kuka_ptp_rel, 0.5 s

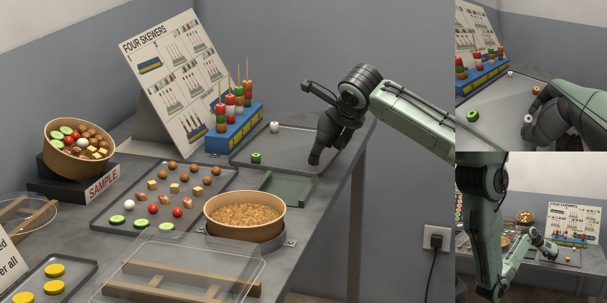R joints -17 -4 116 -30 -80 80, 564 56 33, 36 22 -91, 53 -85 0, 17, tips 19 31 149, 20 82 150, 8 52 90, -13 48 80. Torso joints 636. Base. Camera -542 1154 672, 73 -56 -38, -62 -79 -2

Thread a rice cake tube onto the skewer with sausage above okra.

PTP_REL {A1 0.03, A2 -0.11, A3 -0.32, A4 -0.02, A5 0.39, A6 0.20}
GRIP(9.5)
SET_thumb({thumb_x 0.0, thumb_y 5.3, thumb_z 0.0})
SET_index({index_x 0.3, index_y -3.7, index_z 0.1})
